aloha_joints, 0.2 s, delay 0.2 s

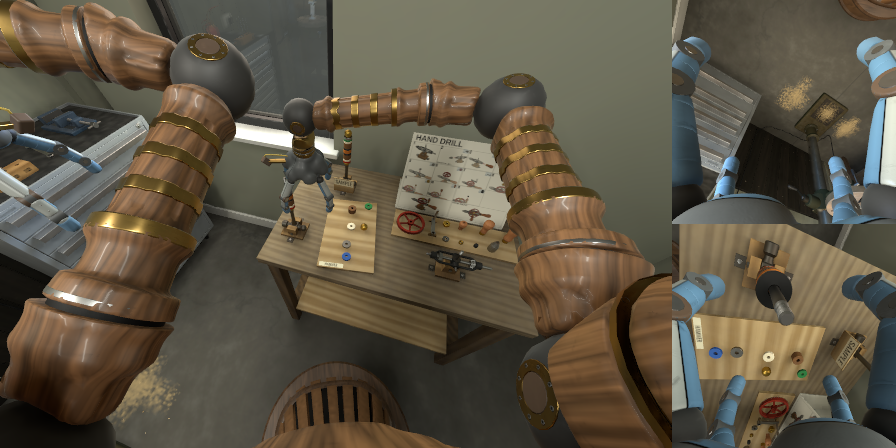R joints 22 97 -99 98 87 -77 126, 700 24 197, 16 2 -99, 66 -75 9, 170, tips 0 -95 179, 93 0 179, 0 94 179, -94 0 179. L joints -21 103 70 116 -108 -101 -44, 490 532 427, 5 1 -100, -56 -83 -4, 195, tips 0 110 179, 110 0 179, 0 -110 179, -110 0 179. Torso joints 303. Camera 113 -7 761, 61 -7 -79, -10 -99 0
[-0.358, 1.806, 1.227, 2.026, -1.877, -1.764, -0.761, 1.00, 0.000, 0.110, 0.179, 0.110, 0.000, 0.179, 0.000, -0.110, 0.179, -0.110, 0.000, 0.179, 0.377, 1.693, -1.733, 1.717, 1.512, -1.337, 2.197, 0.87, 0.000, -0.095, 0.179, 0.093, 0.000, 0.179, 0.000, 0.094, 0.179, -0.094, 0.000, 0.179, 0.303]

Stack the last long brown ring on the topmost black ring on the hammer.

[-0.359, 1.805, 1.227, 2.026, -1.877, -1.764, -0.761, 1.00, 0.000, 0.110, 0.179, 0.110, 0.000, 0.179, 0.000, -0.110, 0.179, -0.110, 0.000, 0.179, 0.584, 1.660, -1.845, 1.955, 1.131, -1.142, 2.194, 0.73, 0.000, -0.084, 0.179, 0.073, 0.000, 0.179, 0.000, 0.076, 0.179, -0.075, 0.000, 0.179, 0.303]
